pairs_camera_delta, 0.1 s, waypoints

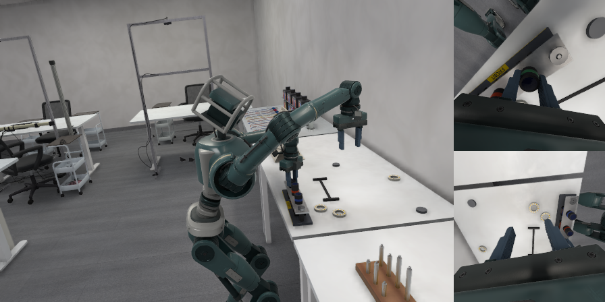R 462 -23 1223, 12 94 33, -98 17 -14, 55. L 306 147 1527, 10 94 32, 79 -27 54, 32. Base. Camera 747, -11 -94 -32

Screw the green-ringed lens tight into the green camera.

R: position x=+0 y=+0 z=+0 | L: position x=+0 y=-1 z=+0 rotation rx=+2.2 ry=+24.1 rz=+8.2 grip=-4 | base forward=+0 left=+0 turn_left=+0.0
